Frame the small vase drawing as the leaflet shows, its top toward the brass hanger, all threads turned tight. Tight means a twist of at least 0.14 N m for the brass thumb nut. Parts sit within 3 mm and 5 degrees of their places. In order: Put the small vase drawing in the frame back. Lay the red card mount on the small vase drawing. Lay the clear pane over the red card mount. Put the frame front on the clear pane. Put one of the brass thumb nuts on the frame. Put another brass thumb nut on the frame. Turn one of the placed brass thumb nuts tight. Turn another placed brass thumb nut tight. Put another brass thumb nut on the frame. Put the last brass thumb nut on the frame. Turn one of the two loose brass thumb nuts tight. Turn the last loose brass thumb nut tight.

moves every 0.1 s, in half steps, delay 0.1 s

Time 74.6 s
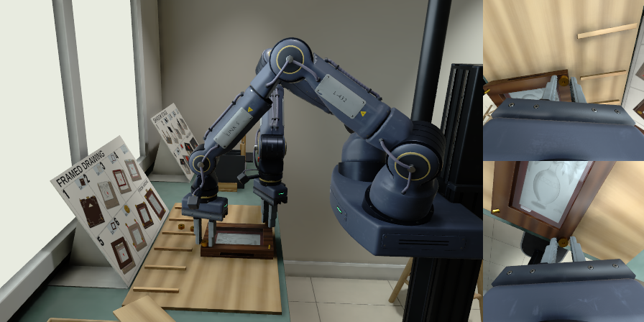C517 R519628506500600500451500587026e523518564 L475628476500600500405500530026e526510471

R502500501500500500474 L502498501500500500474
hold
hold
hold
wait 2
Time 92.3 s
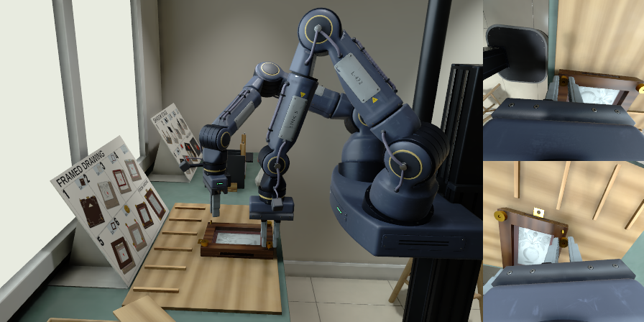C517 R479623509500600500469500595017e519529567 L517628474500600500400500503018e541494476

hold
R500498500
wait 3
R496498498
R491500496
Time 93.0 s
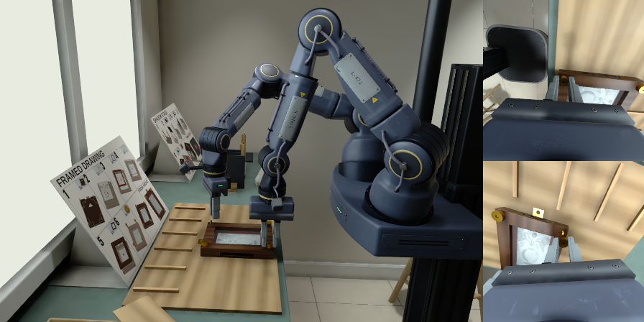C517 R479624509500600499469500595017e519529567 L517628474500600500400500503018e541494476

R487500494502500501500
R487500496
R492502498
R498504499
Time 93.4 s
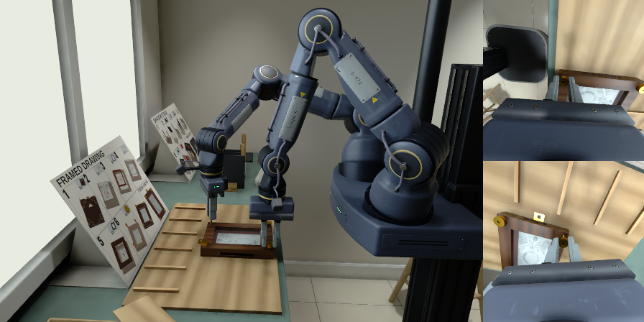C517 R476625508500600500469500595017e518531565 L517628474500600500400500503018e541494476

R503506499
R503508499
R503510499
R500508500
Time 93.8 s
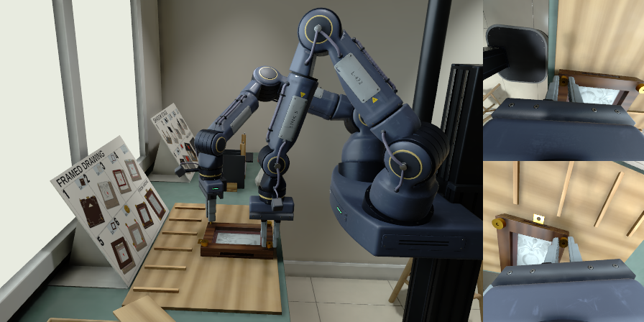C517 R476626508500600500469500595017e518532564 L517628474500600500400500503018e541494476

R502506501
hold
R502500501
hold
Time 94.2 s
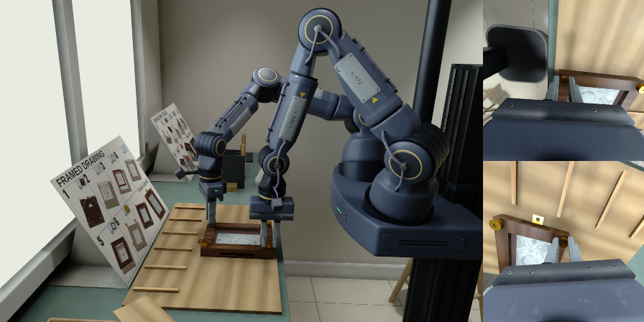C517 R476628508500600500469500595017e517532564 L517628474500600500400500504018e541494476

hold
R502500501500526500500 L503498499500528500500
R502500501500558500500e500498496 L503500499500558500500
R502500501500588500500 L503500499500586500500
R502500501500606500500 L503500499500606500500
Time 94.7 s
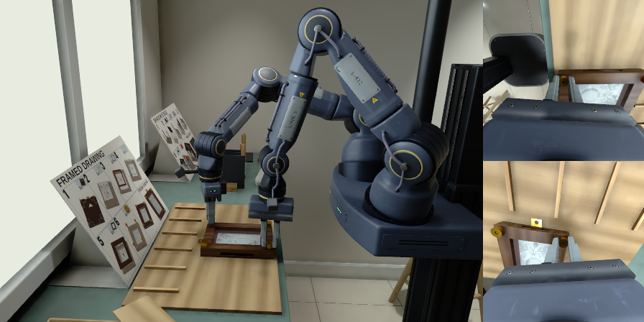C517 R476628508500600500487500599017e517532564 L517628474500600500403500522018e541494474

R502500501500614500500 L503500499500614500500
R502500501500616500500 L503500499500614500500
R502500501500616500500 L503500499500616500500e485502459
R502500501500614500500e504484482 L503500499500614500500
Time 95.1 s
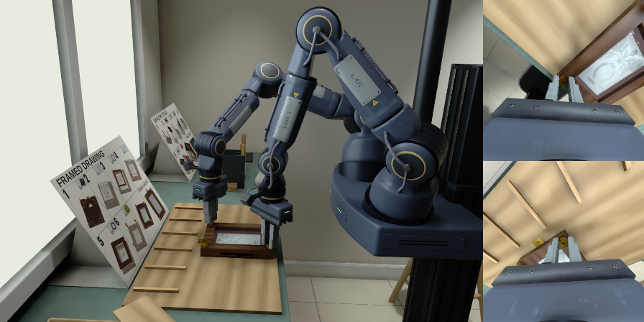C517 R476628508500600500562500578017e518528560 L517628474500600500448500585018e539494467

R502500501500616500500 L503500499500614500500
R502500501500616500500 L503500499500616500500
R502500501500618500500 L503500499500618500500
R502500501500618500500 L503500499500616500500
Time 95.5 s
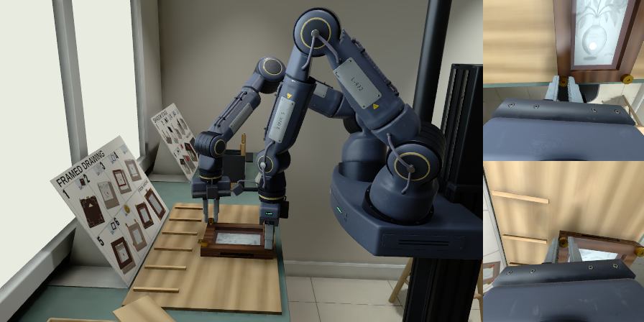C517 R476628508500600500600500508017e520524556 L517628474500600500528500596018e536494459

R502500501500616500500e506486474 L503500499500614500500
R502500501500618500500 L503500499500616500500
R502500501500616500500 L503500499500614500500
R503500499500616500500 L503500499500616500500
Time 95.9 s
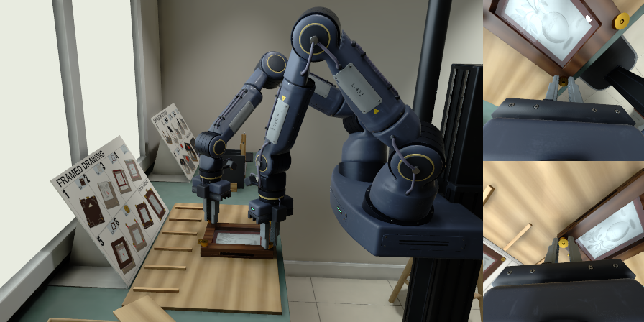C517 R477628508500600500573500431017e521520550 L517628474500600500590500544018e534496451

R503500499500614500500 L503500499500614500500
R503500499500614500500 L503500499500614500500
R502500501500616500500e507494468 L503500499502614501500
R500500500500616500500 L503500499502614501500
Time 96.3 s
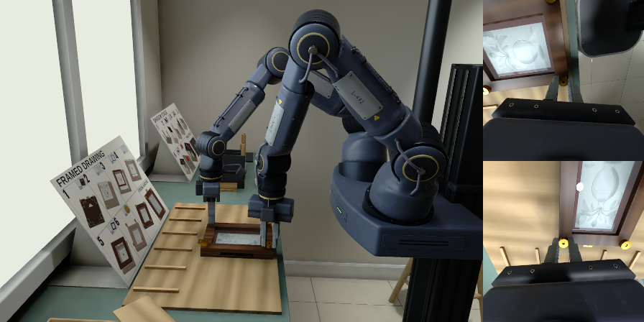C517 R477628508500600500497500400017e524516542 L517628474500600500593500462018e532499442

R500500500500616500500 L503500499500616500500
R500500500500616500500 L503500499500616500500
R500500500500616500500 L503500499500614500500
R500500500500618500500 L503500499500616500500
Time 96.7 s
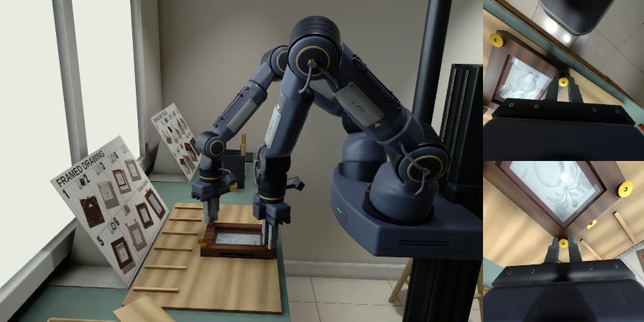C517 R477628508500600500425500434017e526514535 L517628474500600500535500406018e530503434

R500500500500616500500 L503500499500616500500
R500500500500614500500 L504500500500614500500
R500500500500596500500e507504472 L504500502500598500500
R502500501500576500500 L504500502500576500500
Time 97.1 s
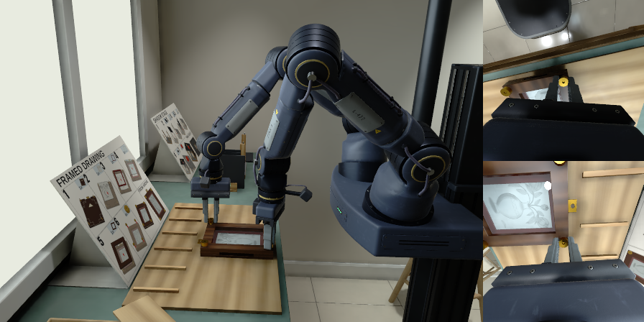C517 R476628508500600500401500511017e529514527 L517628473500600500456500410018e529507428

R502500501500542500500 L504500502500542500500
R502500501500516500500 L504500502502516501500
hold
L504500502500500500500
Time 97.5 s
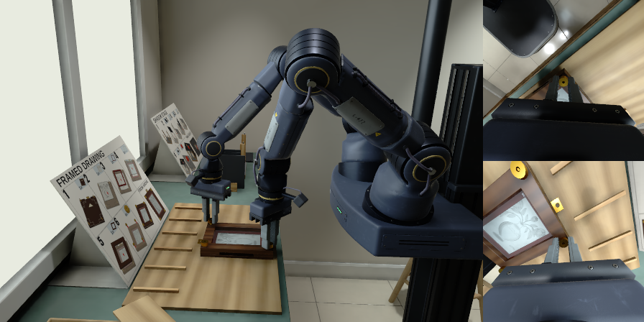C517 R476628508500600500411500546017e530514524 L517628473500600500427500432018e528508426

hold
hold
R502500501500500500510 L504500502500498500510
R502500501500500500508 L504500502500498500508
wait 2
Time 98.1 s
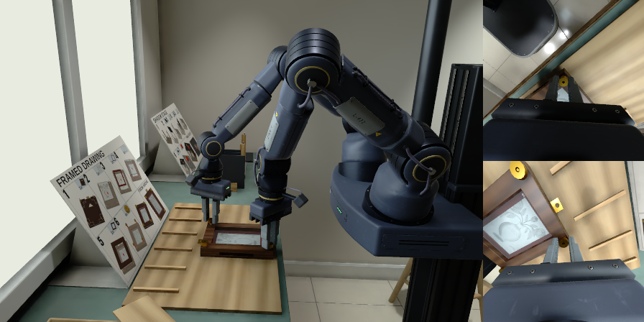C517 R476628508500600500411500546027e530514524 L517628473500600500427500432018e529508426

hold
L502498501500500500500
R502498501500492500500 L500498500500492500500
R502498501500454500500 L500498500500454500500
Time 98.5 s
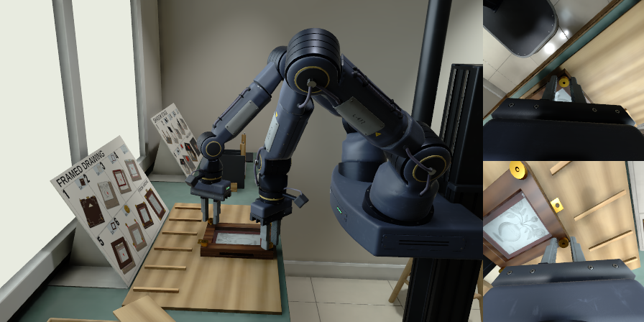C517 R476628508500600500411500546025e530514524 L517628473500600500427500432026e529508426

R502498501500412500500 L502500501500412500500
R501498503500388500500 L502500501500388500500
R501500503500382500500 L501498503500384500500
R502498501500384500500 L502498501500384500500
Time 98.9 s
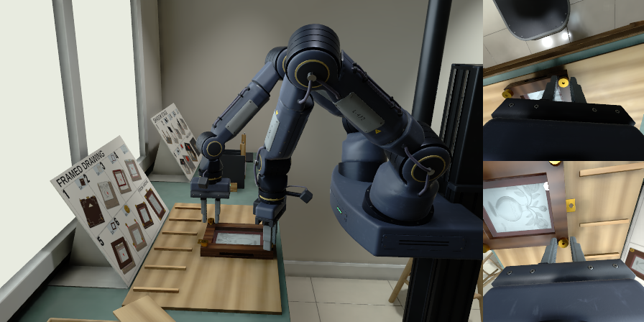C517 R476628508500600500400500495025e528514529 L517628473500600500470500405026e529506429

R503498499500386500500 L502498501500386500500
R502498501500382500500 L502498501500382500500
R502500501500384500500e482514545 L502498501498384499500
R502500501500386500500 L502500501498384499500
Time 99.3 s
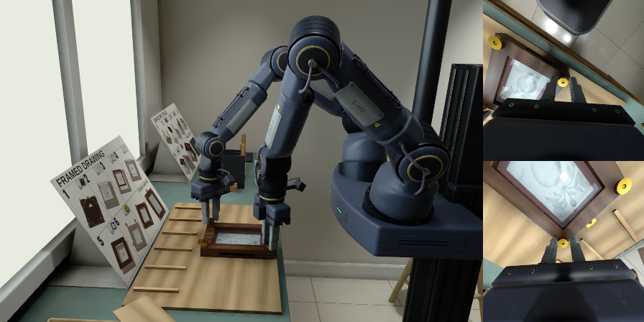C517 R476628508500600500437500422025e525515536 L517628473500600501551501414026e531502435

R502498501500386500500 L502500501500386500500
R502498501500386500500 L502498501500386500500
R502498501500386500500 L503498499500384500500
R504500502500384500500 L502498501500384500500
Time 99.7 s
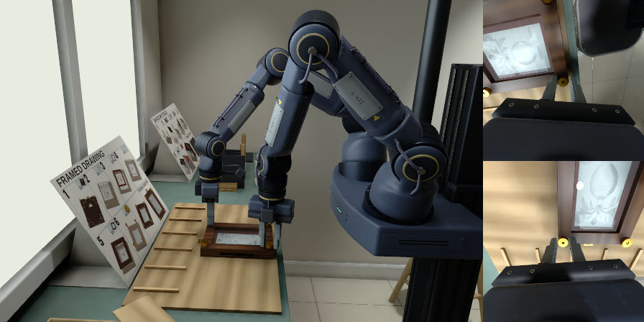C517 R476628508500600500514500401025e523517544 L517628473500600500598500479026e532498444

R502500501500386500500 L502498501500386500500
R502500501500384500500 L502500501500386500500
R502498501500384500500 L502500501500384500500
R502498501500382500500 L503500499500384500500
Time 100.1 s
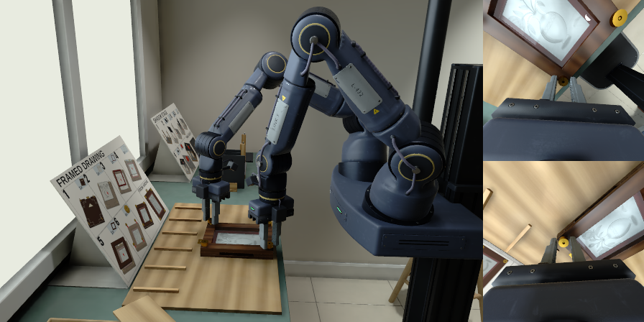C517 R476628508500600500582500443025e521521551 L517628474500600500581500558026e534496453

R503498499500384500500 L502498501500386500500
R502500501500382500500 L502498501500382500500
R502498501500384500500e491526527 L502498501500384500500
R502500501500384500500 L503500499501384498500
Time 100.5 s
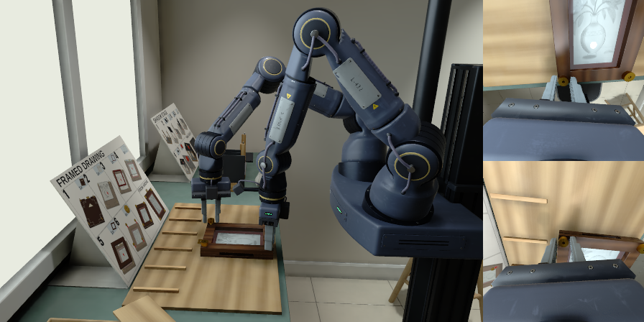C517 R476628508500600500597500524025e519524556 L517628474500600500511500599026e537494461

R502500501500386500500 L503500499501386498500
R503498499500386500500 L502498501500388500500
R503498499499384502500 L502498501500384500500
R502500501499386502500 L503498499500386500500
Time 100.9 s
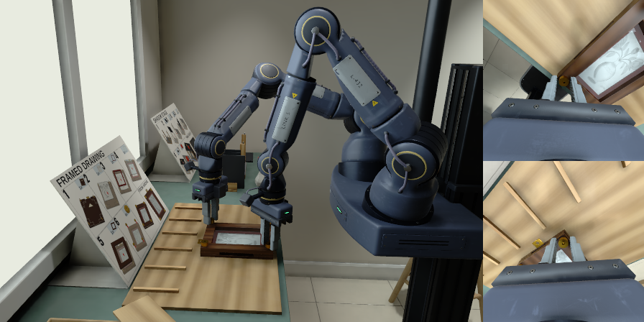C517 R476628508501600500547500588025e518529561 L517628474500600500433500574026e539494468

R500500500500392500500e494528517 L501500498500392500500
R500498500500422500500 L502500501500424500500
R502498501500454500500 L502500501500456500500
L502498501500484500500
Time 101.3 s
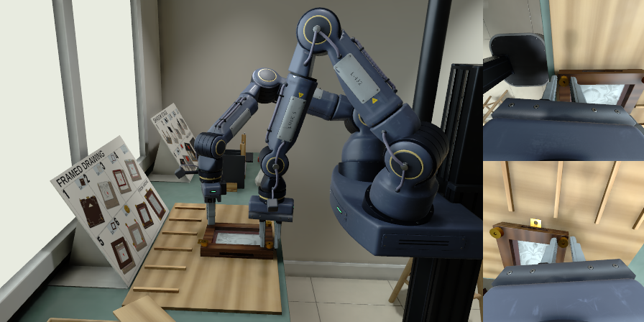C517 R476628508500600500477500597025e517533565 L517628474500600500401500511026e540494474

R503498499500496500500
L501498498499500502500
R503498499500500500474 L501500498499500502474
hold
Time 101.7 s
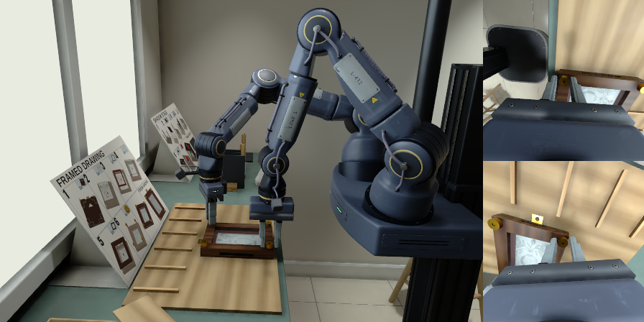C517 R476628508500600500469500595025e517533565 L517628474500600500400500504026e541494475

hold
L502498501
hold
hold
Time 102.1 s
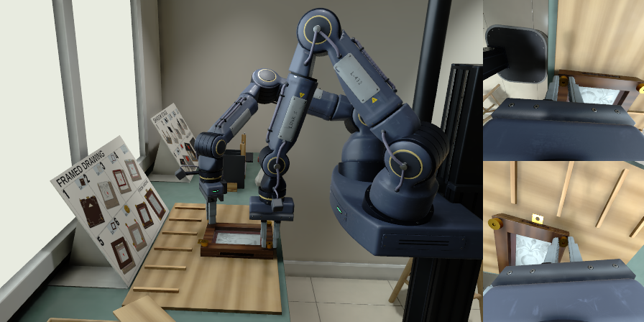C517 R477628508500600500469500595018e517533565 L517628474500600500400500504018e541494476

R500500500500504500500 L503498499500504500500
R500500500500528500500 L503498499500528500500
R500500500501556503500 L503498499500556500500
R500500500502584501500 L503498499500584500500
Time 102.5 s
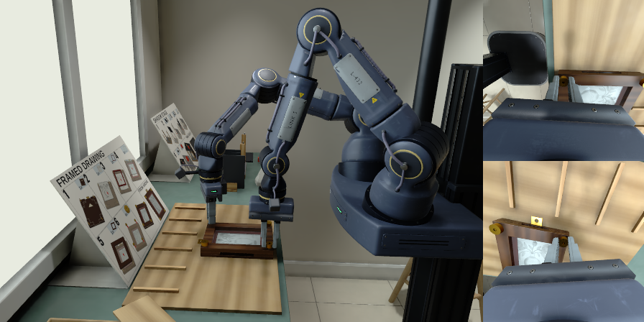C517 R477628508500600500481500598017e517533564 L517628474499600500401500516018e541494475

R500500500500606500500 L503498499500604500500
R500500500500612500500 L503498499500612500500e487500458
R502500501502614501500 L503498499500614500500
R502500501502616501500e504484482 L503498499500616500500
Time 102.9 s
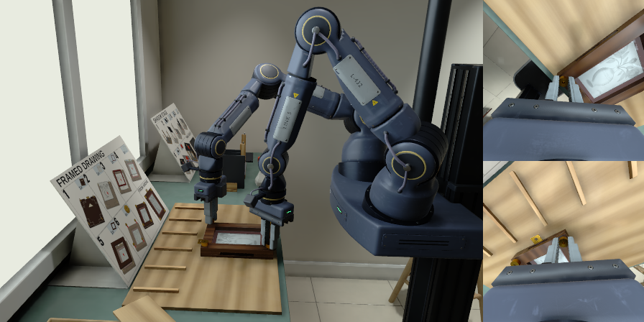C517 R477628508501600500552500585017e518529561 L517628474500600500438499579018e539494468

R502500501502618501500 L503498499500616500500
R502500501502618501500 L503498499500616500500
R502500501502616501500 L503498499500614500500
R502500501500616500500 L503498499500616500500
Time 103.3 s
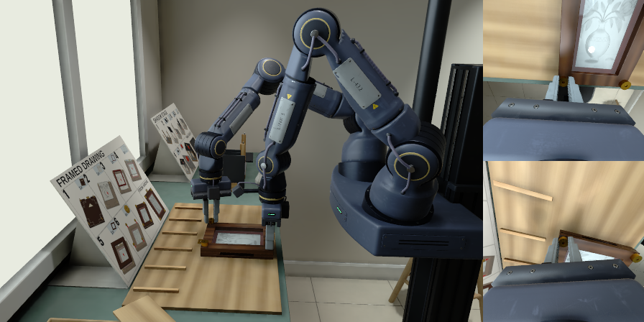C517 R476628508500600500598500518017e519525557 L517628474500600501517500599018e536494461

R502500501500618500500 L503498499500618500500
R502500501502618501500e506486474 L503498499499616502500
R502500501502618501500 L503498499499616502500
R502500501500616500500 L503498499500616500500
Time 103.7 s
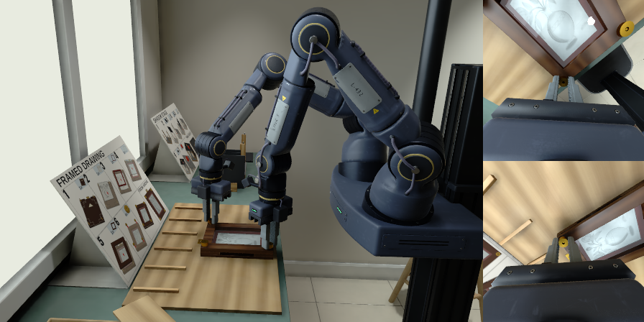C517 R476628508500600500579500439017e521521552 L517628474500600500585500553018e534496453

R502500501500614500500 L503498499500614500500
R502500501500614500500 L503498499500614500500
R502500501500616500500 L504498500500614500500
R502500501500618500500 L504498500500616500500
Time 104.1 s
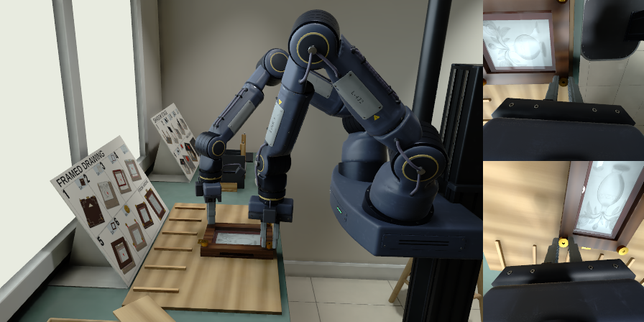C517 R476628508500600500508500400017e523517545 L517628474500600500596500472018e532499443

R502500501500614500500 L504498500500614500500
R502500501500616500500 L503498499500616500500
R502500501500614500500 L502498501500614500500
R502500501500616500500 L504498502500616500500
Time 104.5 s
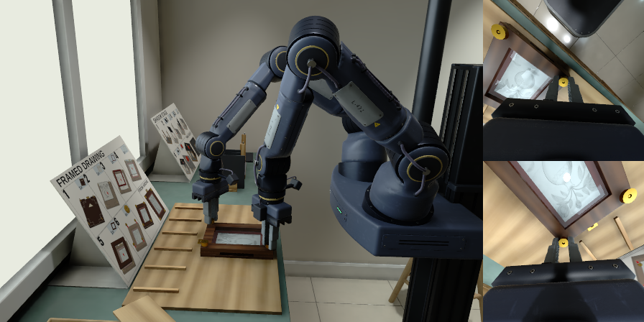C517 R476628508500600500432500427017e525515537 L517628473500600500545500411018e530502435

R502500501500618500500e511498465 L504498502500616500500
R502500501500614500500 L502498501502614501500
R502500501500612500500 L502498501502614501500
R500500500500598500500 L502498501500598500500
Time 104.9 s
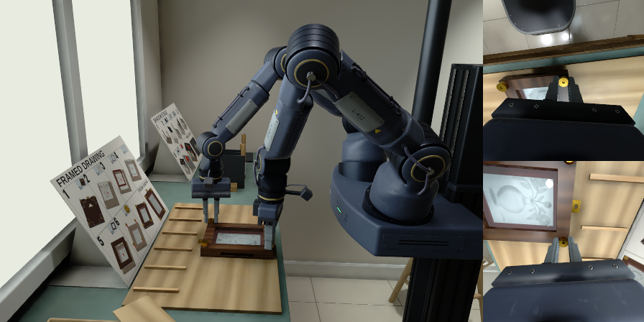C517 R477628508500600500400500502017e528514530 L517628473500600500464500407018e529506429

R500498500502574501500 L504498502500574500500
R500498500502544501500 L502498501500544500500
hold
hold
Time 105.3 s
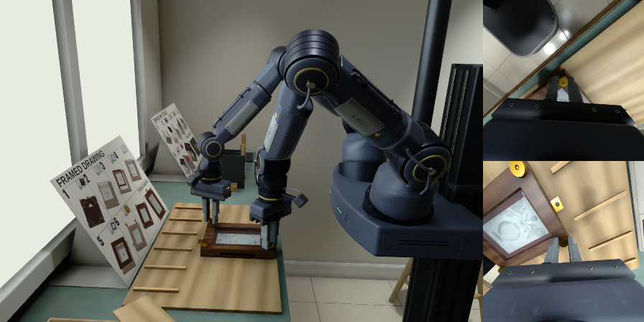C517 R476628508500600500411500546017e530514524 L517628473500600500427500432018e528509425

hold
R501498503500500500510 L502498501500500500510
R501498503500500500508 L502498501500500500508
hold
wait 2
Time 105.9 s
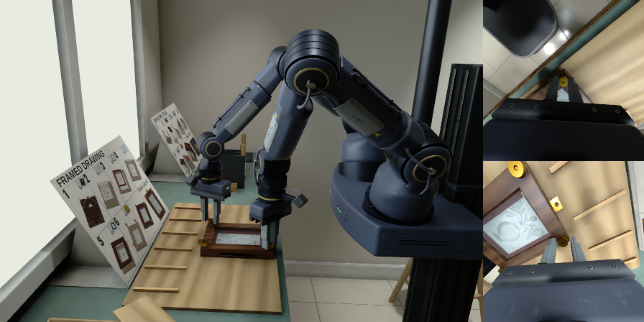C517 R476628508500600500411500546026e530514524 L517628473500600500427500432018e528509425

hold
R502500501500474500500 L502500501500476500500
R502500501500430500500 L502500501500430500500
R502498501500398500500 L502498501500398500500
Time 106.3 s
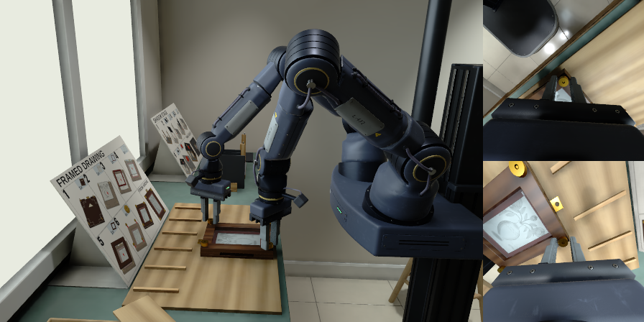C517 R476628508500600500408500540025e530514524 L517628473500600500431500428026e528509426

R504498502500388500500e484502546 L504498502500388500500
R504498500500384500500 L504498502500384500500
R502498501500384500500 L502498501500382500500
R502498501500384500500 L502498501500384500500
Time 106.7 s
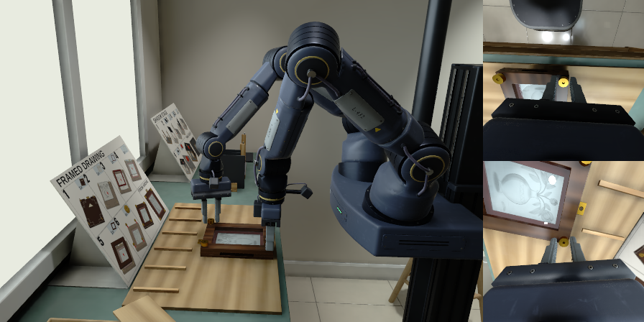C517 R476628508500600501406500465025e527514533 L517628473500600500501500400026e529505431

R502500501500386500500 L502500501500386500500
R502500501498384499500 L502500501498384499500
R502498501500386500500 L502498501498386499500
R502498501500386500500 L502498501500384500500
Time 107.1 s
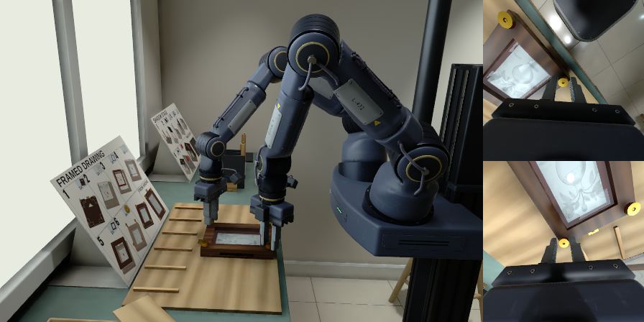C517 R476628508500600500464500407025e524516540 L517628473500600500575500434026e531501438

R503498499500386500500 L502498501500386500500
R502500501500386500500 L502498501500386500500
R502500501500384500500 L502498501500384500500
R502500501500382500500 L503500499498382499500
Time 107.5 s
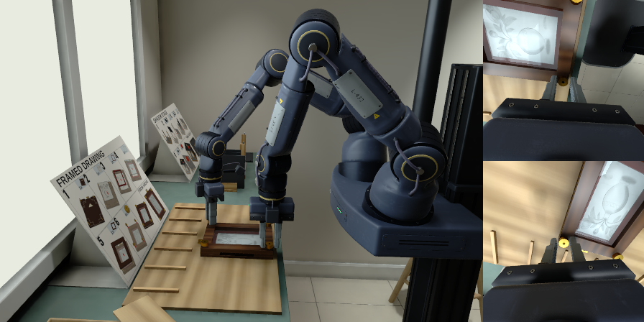C517 R476628508500600500543500410025e522518547 L517628474500600501600500510026e533497446

R502498501500384500500e489524532 L502500501498384499500
R502498501500386500500 L502498501500388500500
R502498501502386501500 L502498501500388500500
R502498501502384501500 L503500499500384500500
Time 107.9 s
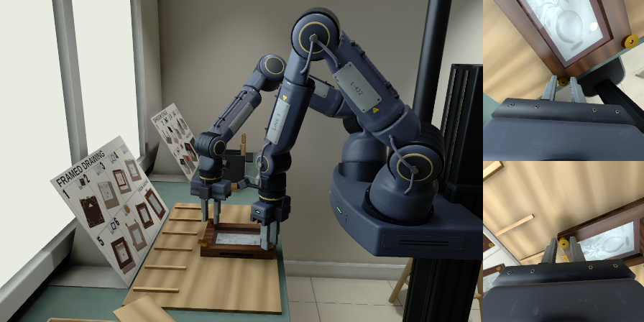C517 R476628508500600500596500472025e520523554 L517628474500600500559500581026e535495455

R503500499500386500500 L503500499500386500500
R502500501500386500500 L502498501500386500500
R503498499500386500500e492526525 L502498501500386500500
R503498499500384500500 L502498501500384500500
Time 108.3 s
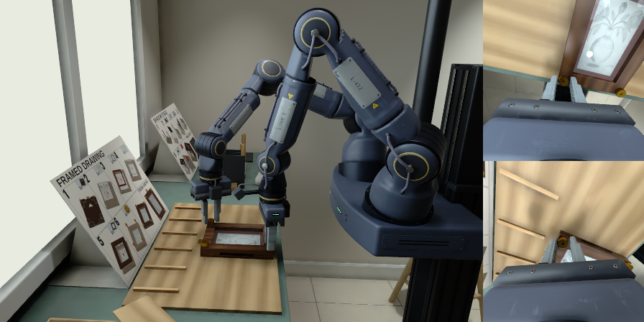C517 R476628508500600500585500552025e519526558 L517628474500600500480500598026e537494463

R500500500500384500500 L503500499500386500500
R502500501500384500500 L500500500500386500500e505502525
R502498501500386500500 L500500500500388500500
R502498501500406500500 L502498501500406500500
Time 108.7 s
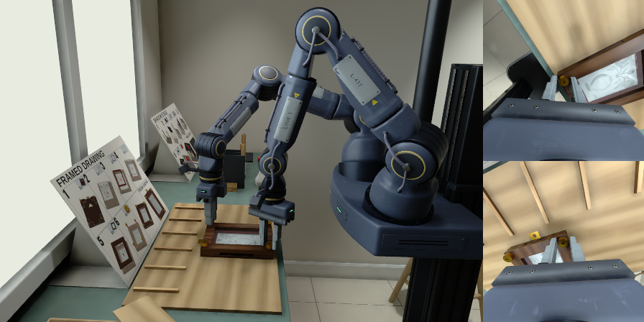C517 R476628508500600500518500598025e518531563 L517628474500600500414500551026e539494470

R501498498500440500500 L503498499500440500500
R501498498500470500500 L503498499500472500500
hold
hold
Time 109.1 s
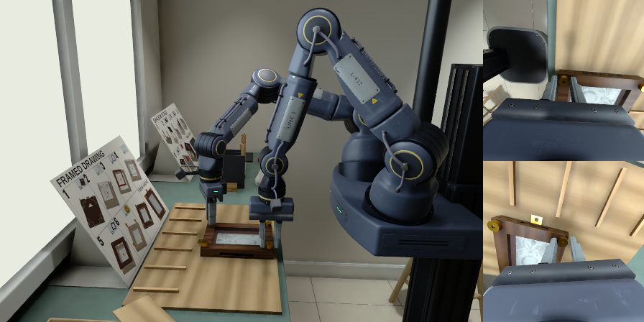C517 R476628508500600500470500595025e517533564 L517628474500600500400500504026e540494474

hold
R503500499500500500474 L502500501500500500474
hold
R502498501
R502498501
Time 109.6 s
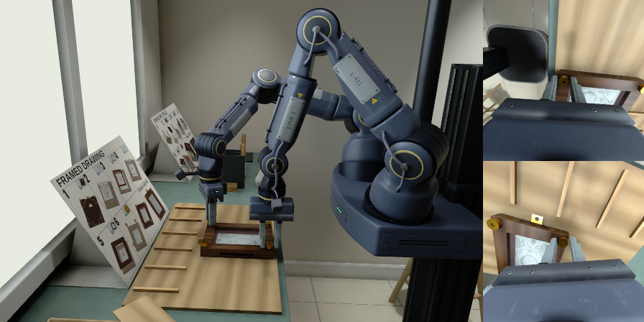C517 R476628508500600500469500595025e517533564 L517628474500600500400500504025e540495474

L503498499
hold
R502498501500516500500 L503498499500514500500
R502498501500542500500 L503498499500540500500
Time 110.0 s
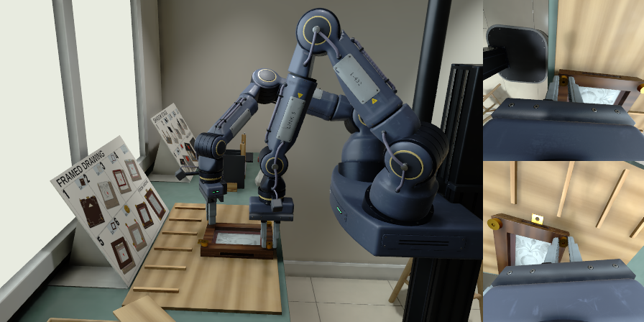C517 R476628508500600500470500595017e517533564 L517628474500600500400500504018e540495474

R502498501500570500500e501494494 L503498499500570500500
R502498501500596500500 L503498499500596500500
R502498501500612500500 L503498499500612500500
R502498501500614500500 L503498499500614500500
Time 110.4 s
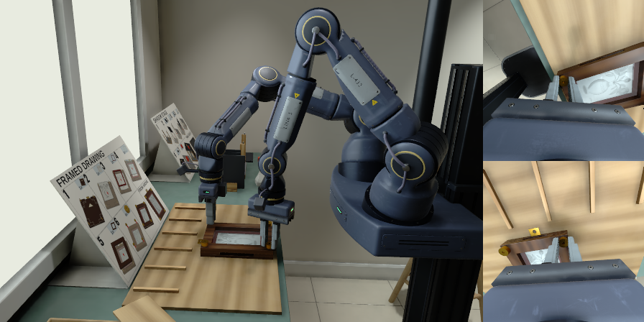C517 R477628508500600500524500597017e518531563 L517628474500600500417500556018e539494470

R502498501502616501500e504482482 L503498499502616501500
R500498500502614501500 L503498499502614501500
R500498500502618501500 L502498501500616500500
R500498500502616501500 L502498501500614500500
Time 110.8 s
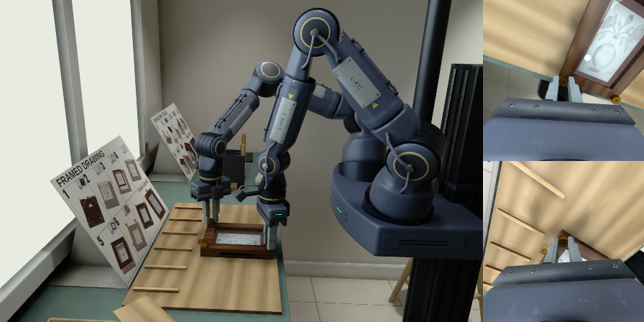C517 R477628508500600500588500547017e518527559 L517628474500600500487500599018e537494463

R502498501500616500500 L502498501500616500500
R502498501500616500500 L503498499500616500500
R502498501500616500500e505486476 L502498501500616500500
R502498501500616500500 L502498501500616500500
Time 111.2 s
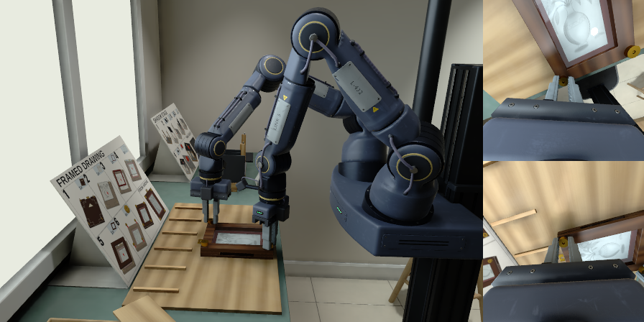C517 R476628508500600500594500466017e520523554 L517628474500600500565500576018e535495455

R502498501500614500500 L502498501500614500500
R502498501500614500500 L503498499500612500500
R502498501500618500500 L503498499500614500500
R502498501500616500500 L503498499500614500500
